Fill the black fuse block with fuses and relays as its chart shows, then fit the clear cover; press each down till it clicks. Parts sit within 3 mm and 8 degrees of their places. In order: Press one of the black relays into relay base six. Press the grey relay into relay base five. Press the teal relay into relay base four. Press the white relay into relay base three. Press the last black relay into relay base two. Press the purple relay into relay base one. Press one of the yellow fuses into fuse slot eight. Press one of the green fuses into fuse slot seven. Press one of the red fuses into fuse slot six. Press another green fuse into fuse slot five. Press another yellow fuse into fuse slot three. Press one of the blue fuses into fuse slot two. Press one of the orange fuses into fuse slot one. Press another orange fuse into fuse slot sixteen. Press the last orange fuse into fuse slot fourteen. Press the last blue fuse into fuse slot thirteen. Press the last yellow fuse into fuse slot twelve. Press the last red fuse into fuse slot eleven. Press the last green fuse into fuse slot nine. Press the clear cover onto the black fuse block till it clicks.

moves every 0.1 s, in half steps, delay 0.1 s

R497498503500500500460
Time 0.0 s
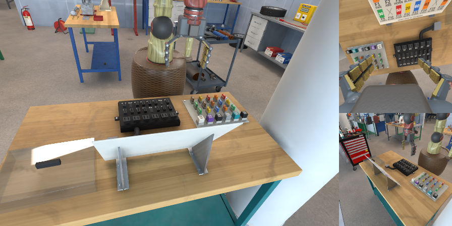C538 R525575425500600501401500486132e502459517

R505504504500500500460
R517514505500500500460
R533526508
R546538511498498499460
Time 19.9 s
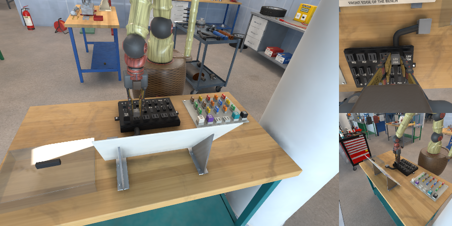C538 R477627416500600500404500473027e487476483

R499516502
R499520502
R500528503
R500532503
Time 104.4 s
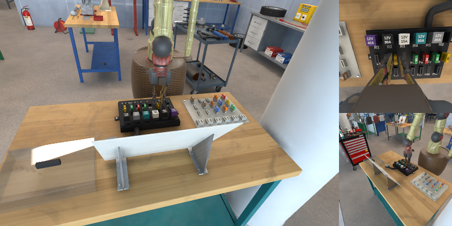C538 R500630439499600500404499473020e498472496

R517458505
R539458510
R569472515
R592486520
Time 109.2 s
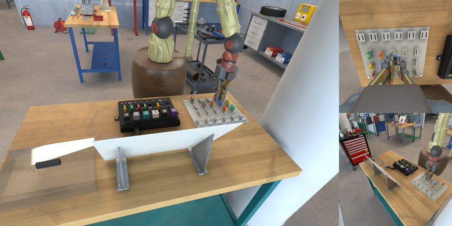C538 R573623453500600500404500473008e527473504

R400476484
R393490483
R393496483
R393498483
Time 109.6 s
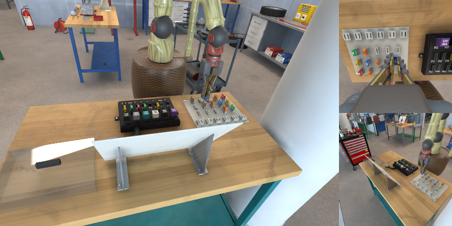C538 R552620449501600500404501473008e516469506

R390498483
R390498483
R391500482
R393500483
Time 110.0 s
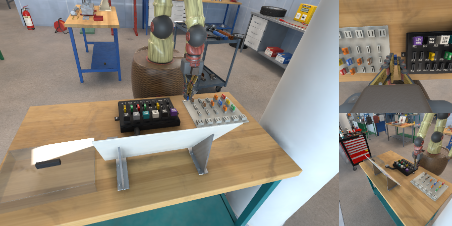C538 R529620445501600500404501473008e507468507

R395502483
R408510486
R426520488
R453526493
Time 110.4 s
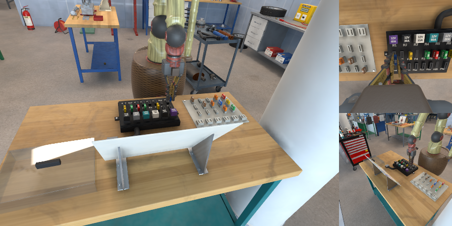C538 R511622442501600500404501473008e501469504

R477526499
R492516501
hold
R499498502
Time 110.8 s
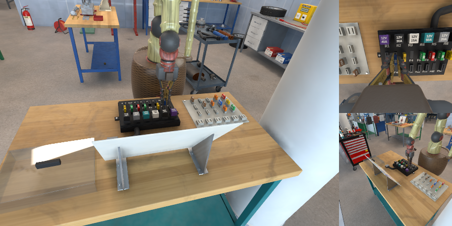C538 R508626441500600500404500473008e500470501

hold
hold
R499502502
R500508503
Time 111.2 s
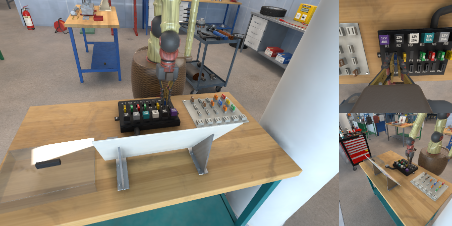C538 R508627441500600500404500473008e500470500

R500512503
R499512502
R496514502
R497518503
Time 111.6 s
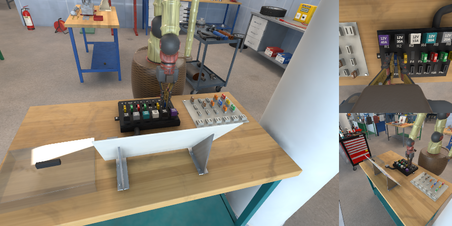C538 R508630441500600500404500473008e501472498

R497522503
R499524504
R499522504
hold
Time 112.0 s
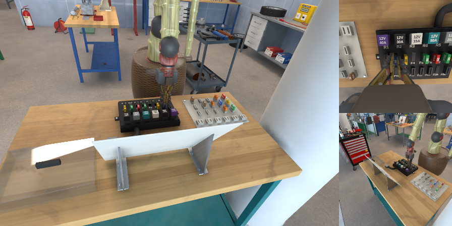C538 R508632441500600500404500473008e501473496

hold
R499506504
R497498503500500500512
R497496503
hold
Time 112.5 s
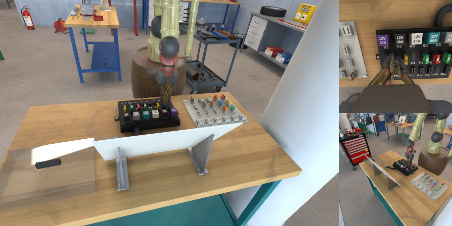C538 R508632441500600500404500473008e501473496

hold
hold
hold
hold
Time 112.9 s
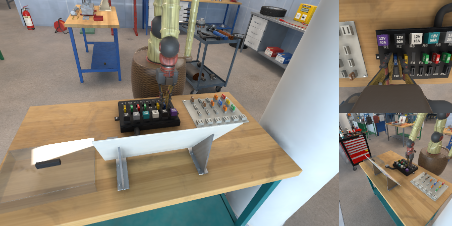C538 R508632441500600500404500473020e501473497

hold
R499494502
R499480502
R503464503
R520456510
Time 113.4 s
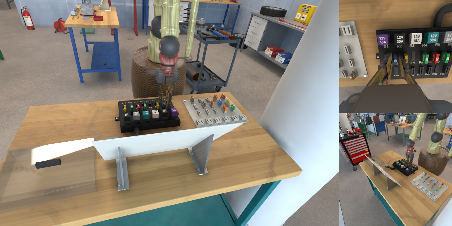C538 R508629441500600500404500473020e501471500

R541460520
R570474529
R593488536
R603498540
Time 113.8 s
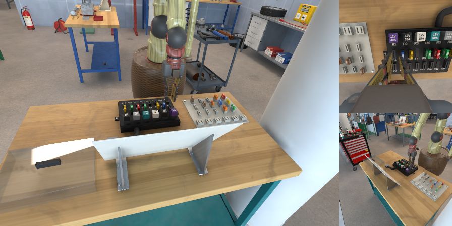C538 R519623446499600500404499473020e505468507

R605502541
R605504541
R603502543
R603502543
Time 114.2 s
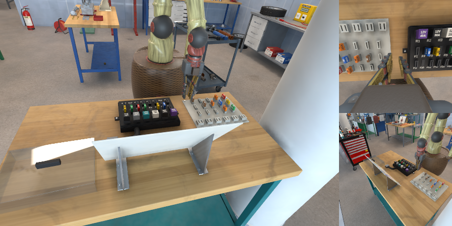C538 R541624454498600499404498473020e514469509

R603502543
R605506541
R602512539
R584526534501500496500
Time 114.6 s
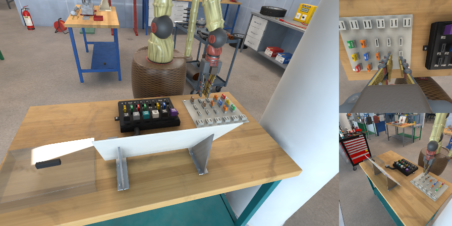C538 R564625463498600499404498473020e524471509

R563536526
R534538516
R512532508
R500518503
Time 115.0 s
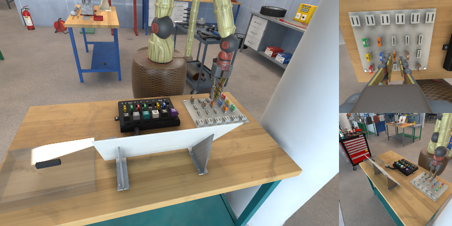C538 R575633468498600499404498473020e532476506

hold
hold
hold
R499512502
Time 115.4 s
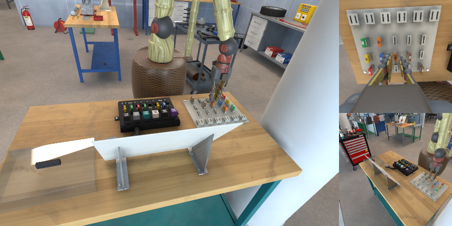C538 R575634468499600500404499473020e533476506

R500524500501500498500
R497528500
R497520500
R497508503
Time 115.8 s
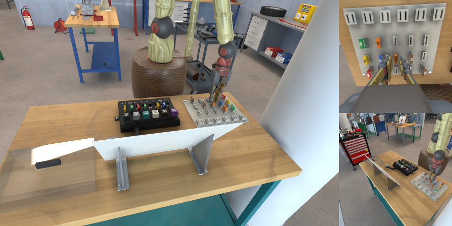C538 R575639467500600500404500473020e536479503

hold
R497496503
R499498502500500500480
hold
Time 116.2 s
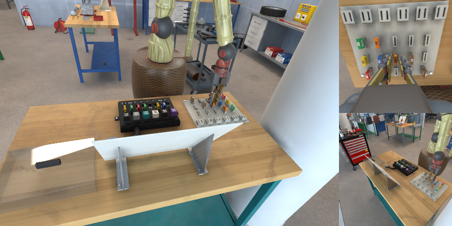C538 R575640468500600500404500473020e536479503

hold
hold
R496496502
hold
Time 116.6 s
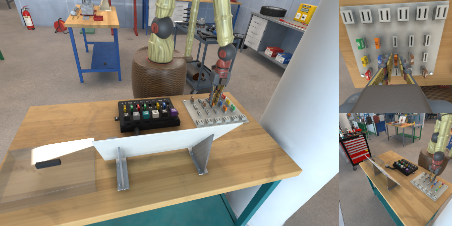C538 R575640467500600500404500473014e536479503

hold
hold
hold
hold
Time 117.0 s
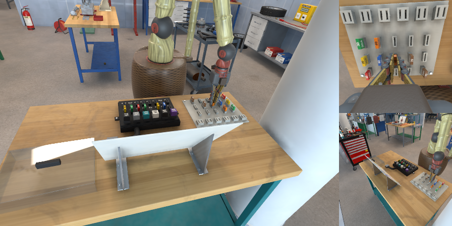C538 R575640467500600500404500473008e536479503

R499494502
R499480502
R497460503
R496440502
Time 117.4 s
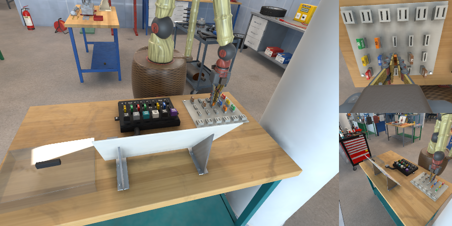C538 R575638467500600500404500473008e534477505

R489428501
R467428489
R439438478
R414458467
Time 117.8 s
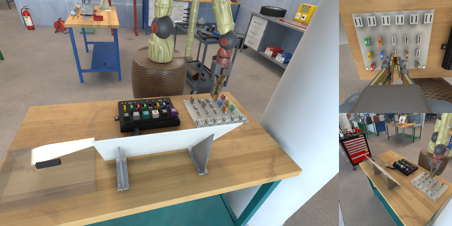C538 R571624466501600500404501473008e523470511

R401478461499500502500
R394492460
R394498460
R394498460
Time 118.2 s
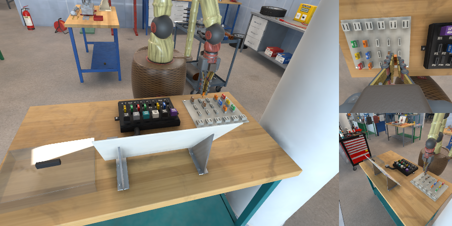C538 R551620458502600500404502473008e513467511

R393498462
R393500462499500504500
R395502461
R407510466
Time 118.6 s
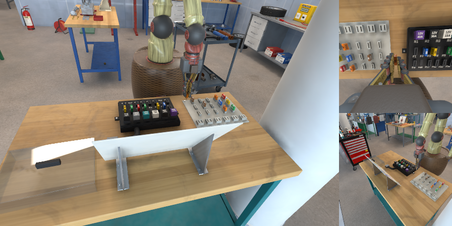C538 R529620449502600500404502473008e506467509

R423520472
R451528483
R475526492
R490516499
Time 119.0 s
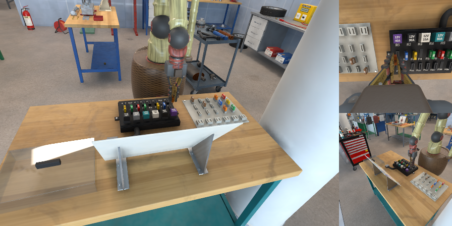C538 R516625443501600501404501473008e503470503

hold
hold
hold
R499504502
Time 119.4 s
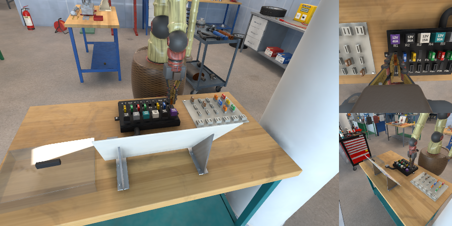C538 R516626443500600500404500473008e503470502

R497508500
R497512500
R497512500
R497516503
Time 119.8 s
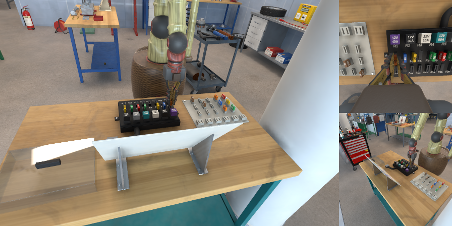C538 R515629443500600500404500473008e504471500

R497516503
R499522502
R497522503
R497520503
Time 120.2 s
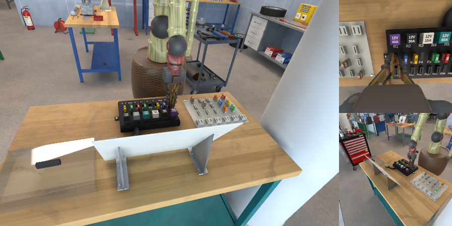C538 R515631443500600500404500473008e504473497

hold
hold
R497504503
R497498503500500500512
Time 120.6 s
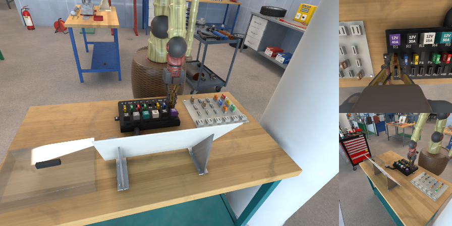C538 R515632443500600500404500473008e504473497

R497496503
hold
hold
hold
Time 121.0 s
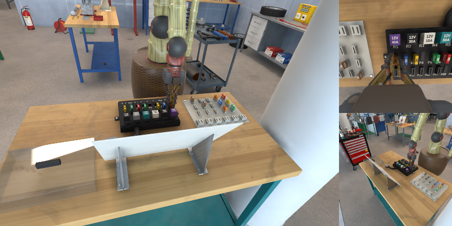C538 R515632443500600500404500473009e504473498

hold
hold
hold
R499494502
R499480502
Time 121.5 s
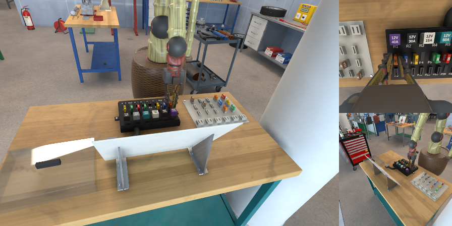C538 R515632443500600500404500473020e504473498

R500466503
R514458512
R531458522
R559470536
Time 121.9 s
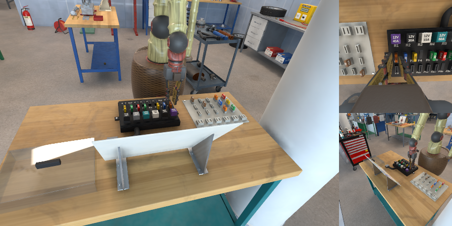C538 R518625445500600500404500473020e504469505

R580486549
R591498554
R592502556
R592502556
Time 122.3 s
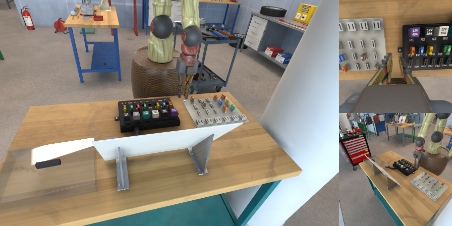C538 R535623455499600499404498473020e510468511

R592502556
R592502556
R592502556
R592502556
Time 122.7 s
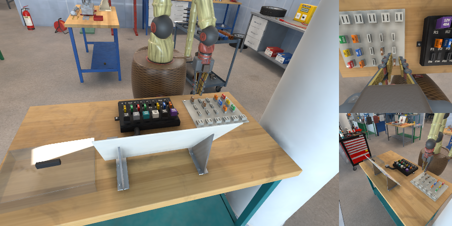C538 R554624466498600499404498473020e517468514

R592502556
R592506556
R586512554
R572526545
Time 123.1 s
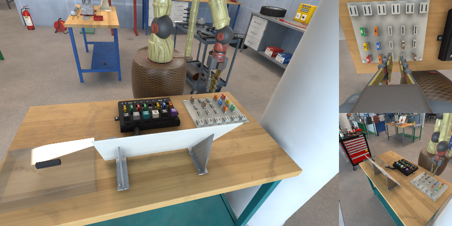C538 R574625478498600499404498473020e527470516

R553536533
R528538519
R509530508501500496500
R500516503
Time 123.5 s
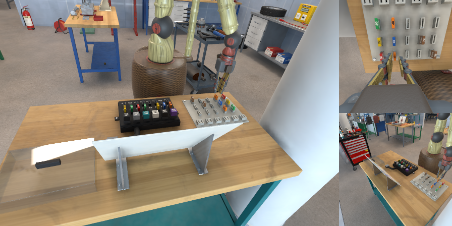C538 R584633484498600499404498473020e536475514

hold
hold
R497512500
R497526500e527516481
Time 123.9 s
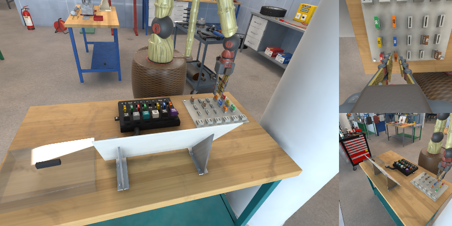C538 R584634484500600500404500473020e536476513

R497530500e528518480
R499520502e520516486
R497510503e511510494
Re505506497
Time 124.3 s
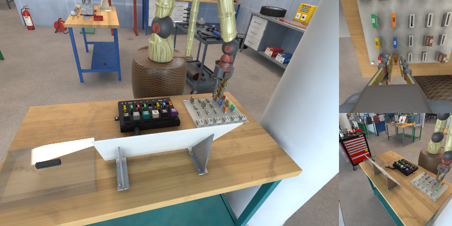C538 R584640484499600500404499473020e540478511

hold
R497496500501500498480
hold
R499496502500500500500
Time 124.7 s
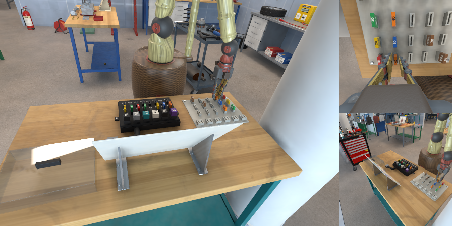C538 R583640484500600500404500473020e540478511

hold
hold
hold
hold
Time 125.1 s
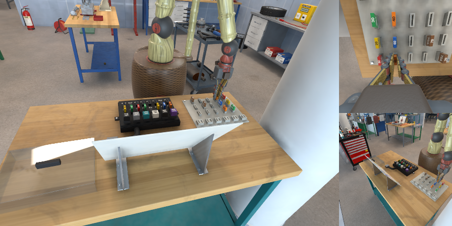C538 R583640484500600500404500473008e540478511

hold
hold
hold
R499494502
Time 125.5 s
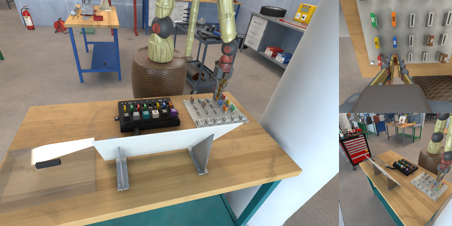C538 R583640484500600500404500473008e540478511

R497480500
R496462502
R496442502
R489430501
